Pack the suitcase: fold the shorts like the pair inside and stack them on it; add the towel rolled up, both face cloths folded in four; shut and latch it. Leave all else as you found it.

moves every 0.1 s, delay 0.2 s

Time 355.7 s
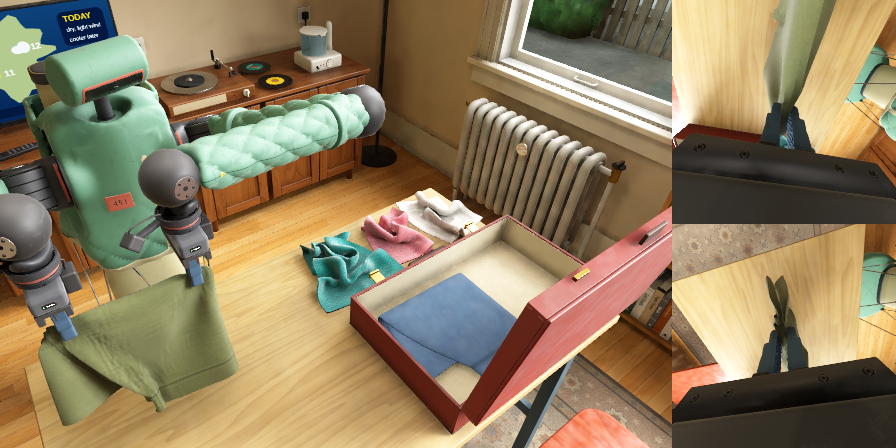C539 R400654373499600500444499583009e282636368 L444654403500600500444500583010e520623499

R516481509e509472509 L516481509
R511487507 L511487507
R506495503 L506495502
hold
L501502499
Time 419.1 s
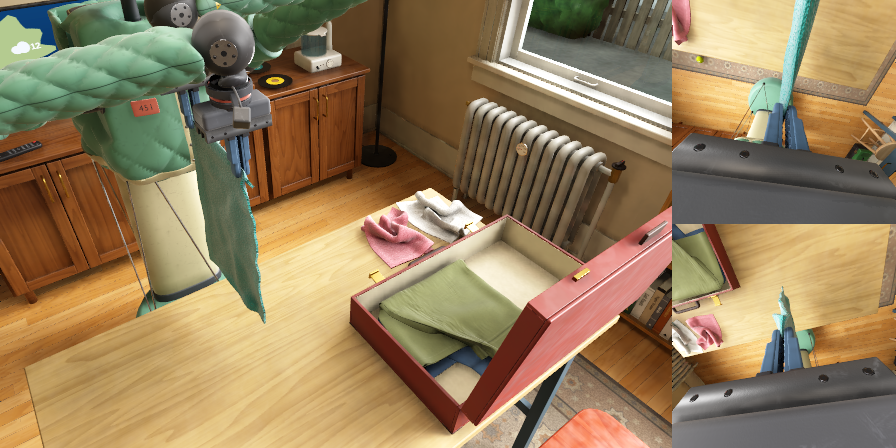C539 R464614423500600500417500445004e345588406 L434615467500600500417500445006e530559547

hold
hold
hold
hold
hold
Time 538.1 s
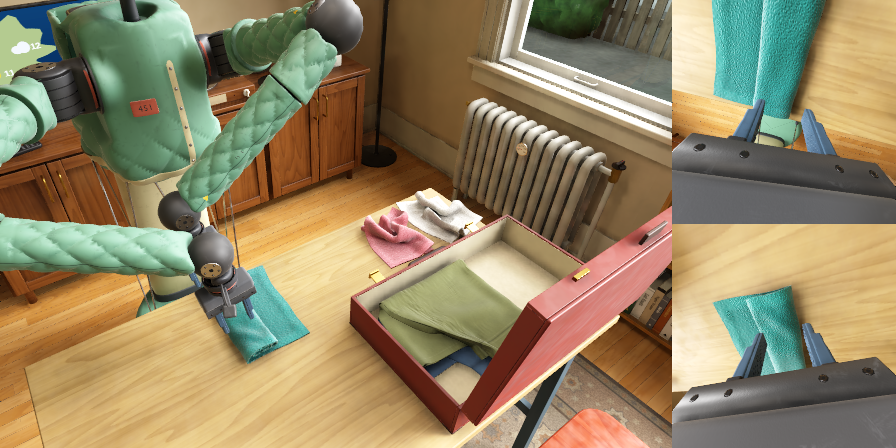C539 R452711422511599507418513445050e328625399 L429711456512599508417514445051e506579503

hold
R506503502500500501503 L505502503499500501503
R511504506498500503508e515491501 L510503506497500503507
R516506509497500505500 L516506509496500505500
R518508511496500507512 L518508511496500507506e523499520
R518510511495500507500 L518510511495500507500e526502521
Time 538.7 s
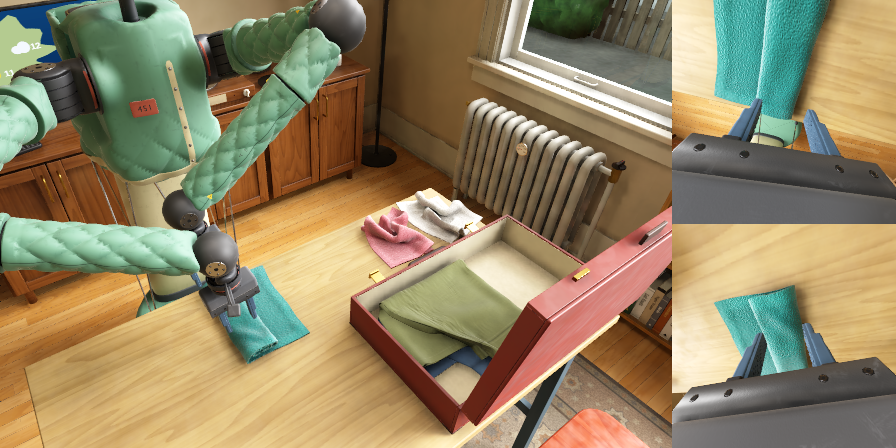C539 R455712424509599505418510444058e336623399 L432712458509599506417510445058e512580507

R516512510495500507505 L516512510495500507505e532514524
R513514508495500507500 L513514509495500507500e539529528
R513514507495501507503 L512514508495500507503e539534530
R512515507496500506500 L512515507496499507500e529527525
R510517507496500506500 L511517506496499506500e522520521
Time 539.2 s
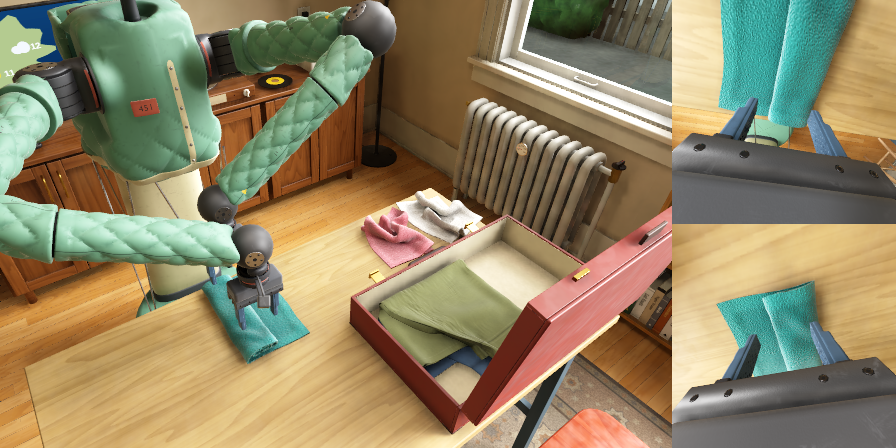C539 R463718429495600497417494444071e354622401 L440718464496600497417494445072e530592520

R509519505496500505500 L508519505496500506500e522526521
R508521504497500505504 L507521504497500505503e524535522
R506519502498500504500 L506519503498500504500e517528517
R504514501498500503500 L504515501498500503500
R501508500
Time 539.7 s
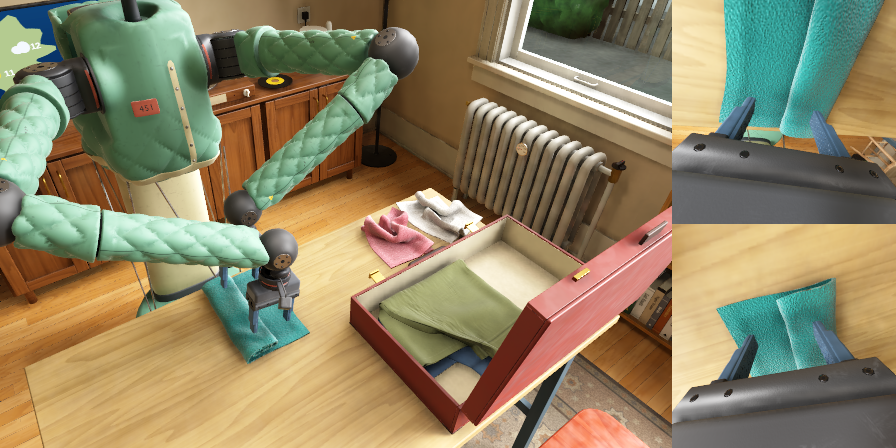C539 R468727433485598490418482445075e368625405 L445727467485598490418482445075e542608531

L499503499
R499502499
hold
hold
hold
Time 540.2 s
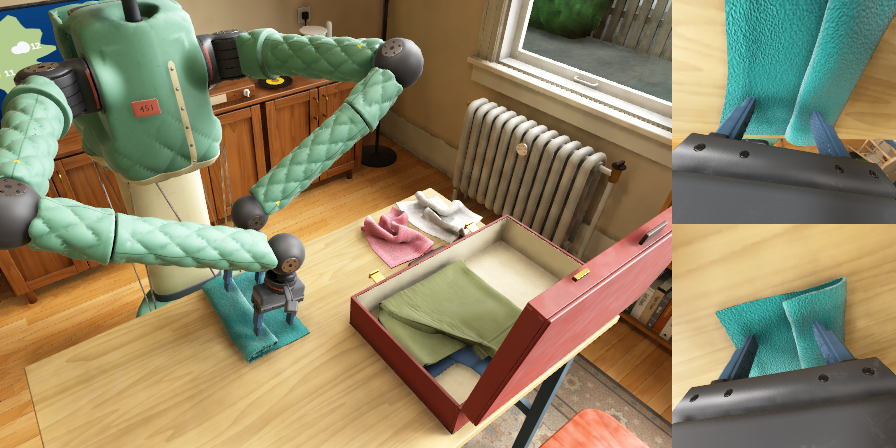C539 R469729433483598489418480446075e369626405 L445729468483598488419480445075e543610532

R500502499 L500501498
R499502498 L499501497
hold
hold
hold
R500502499 L500503499
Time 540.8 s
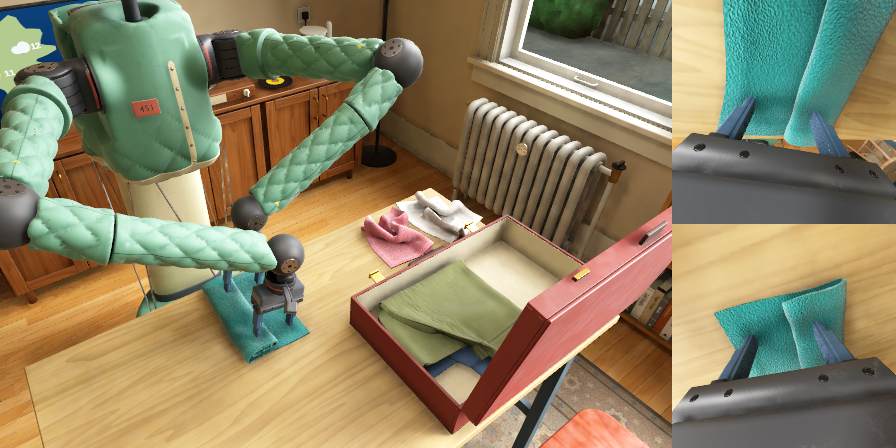C539 R468729433483598489418480446075e369626405 L445729467483598488419480445075e543610531

R500503499 L500504499
R499505499501500499500 L500505499501500499500
R499506498 L500505499
R499505498501500499500 L499505499501500499500
R500505499501500498500 L499505499501501498500
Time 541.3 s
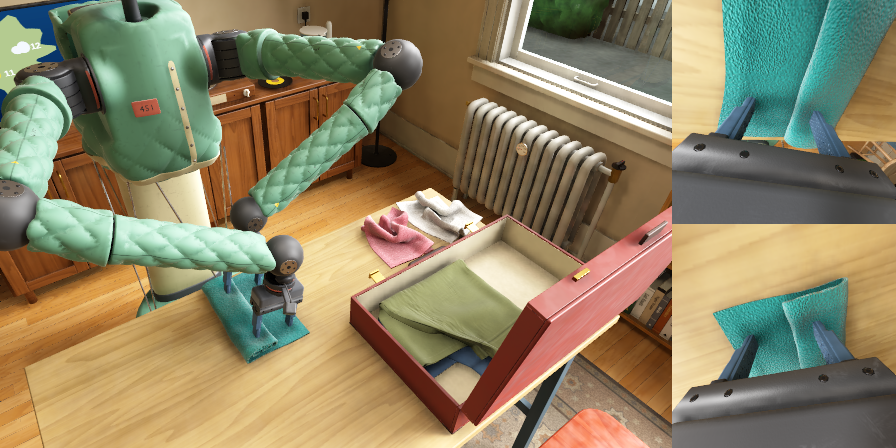C539 R468730433484598490418481446075e368627405 L445730467484598489419481445075e542610530

R500505499501500498500 L500504499501501498500
R500503498501500499500 L500503499501500499500
hold
R500503499 L501503499501500500500
hold
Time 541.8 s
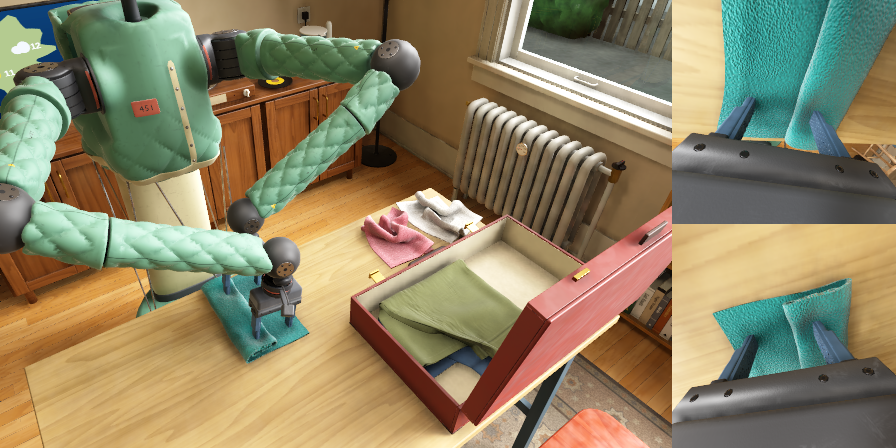C539 R468731433486599491418484445075e367628404 L445731467486599490418483445075e541610529

hold
hold
R499503497501502500500 L503503499500503499500
R498503494501506500500 L505503499501506499500
R496503491500509499500 L508503499501509500500
R495503491500511499500 L510504499500511500500
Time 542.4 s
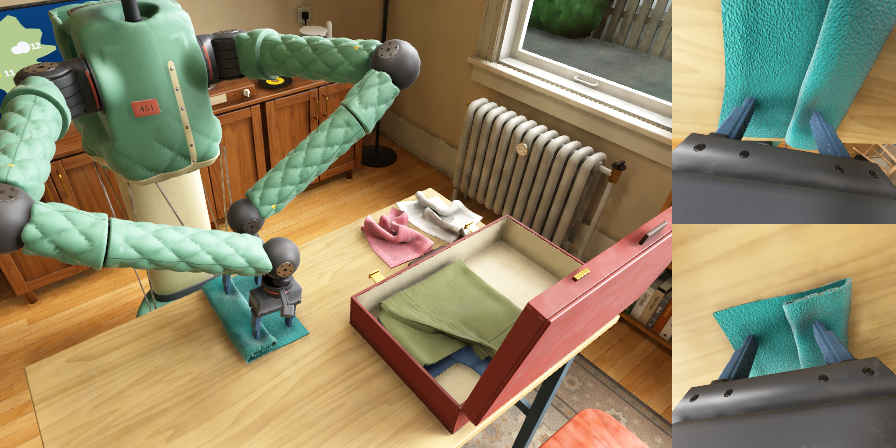C539 R468731432486599492417484447075e366628404 L446731467487599491416484448075e541610529

R494502491501513500500 L512504499500512499500
R493502491501514500500 L512504499501513499500
R493503491500514500500 L512504499501513500500
R493503493500513500500 L512504499501513500500
R493503494500512500500 L512504499500513500500
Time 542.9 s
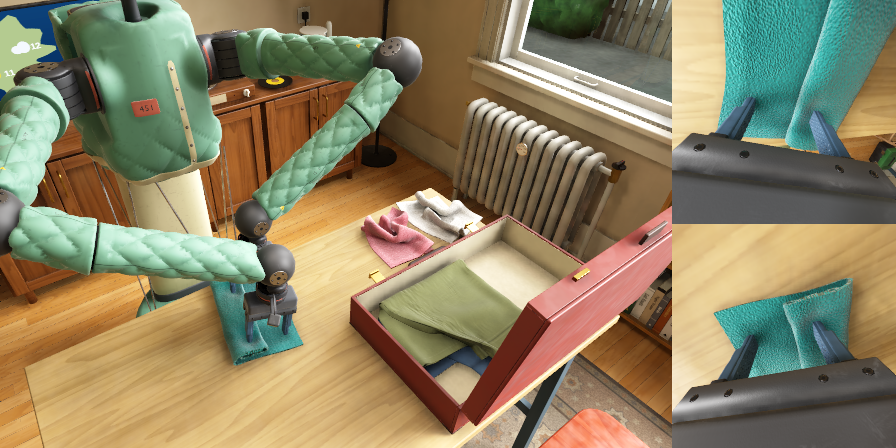C539 R465731428486599496407485467075e361629403 L451731467485599495407484467075e543609532

R492503494500513500500 L512505498500513499500
R492502495500513500500 L511505498501513499500
R492502495500513500500 L511504498501513500500
R492503496501513500500 L512505498500513500500
R491502497501513500500 L512505498500513500500
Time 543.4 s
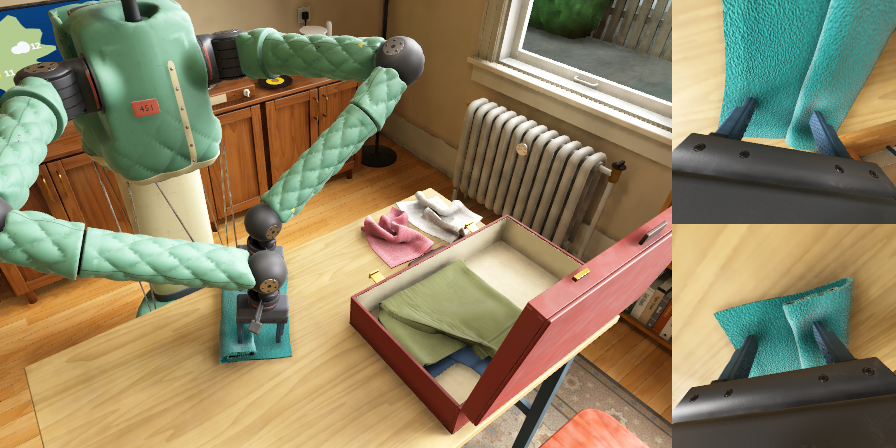C539 R460731425485599499402485491075e356630402 L456731466485599499402485491075e545610534

R491502499500512500500 L510504498500513500500
R491502500500512500500 L510505498500513500500
R491502500500513500500 L510505498501514499500
R490502501500513500500 L510504498501514499500
R490502502500513500500 L509505498500513500500
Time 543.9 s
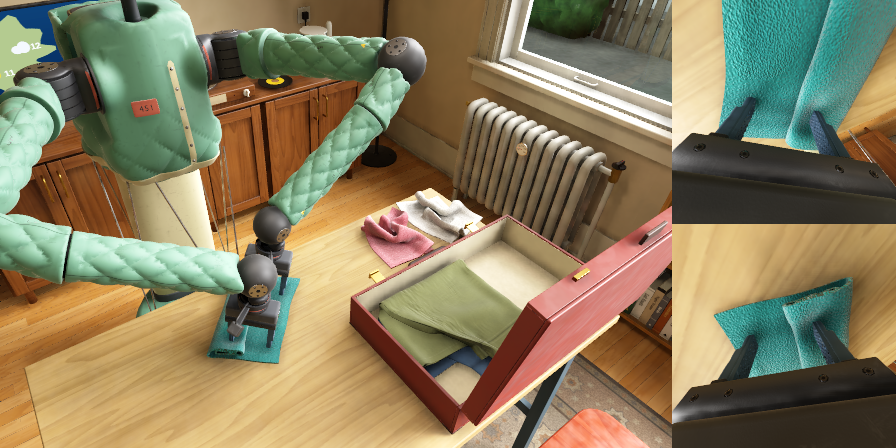C539 R455731425485599503402485515075e350631400 L461731465484599502402484515075e546611536

R490502503501513500500 L509505499500513500500
R490502504501512500500 L508504499500513500500
R489502505500513500500 L507504499500513500500
R490501506500513500500 L507505499500513500500
R490501506500513500500 L507505499501513500500
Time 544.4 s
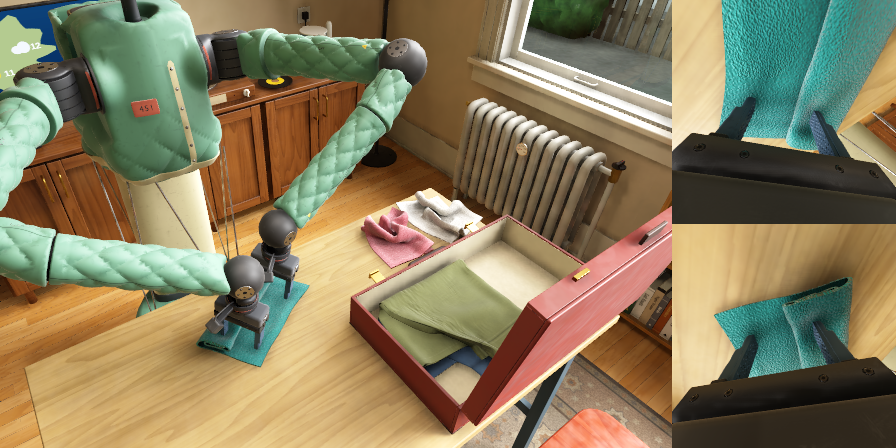C539 R449731427486599507409485538075e343631400 L465731465485599506409484538075e547613538

R490502507500512500500 L506504499501513499500
R489502508500512500500 L506504499500513499500
R489502509501513500500 L505504498500513500500
R490502510501513500500 L505504498500513500500
R490502511500513501500 L504504498500513500500
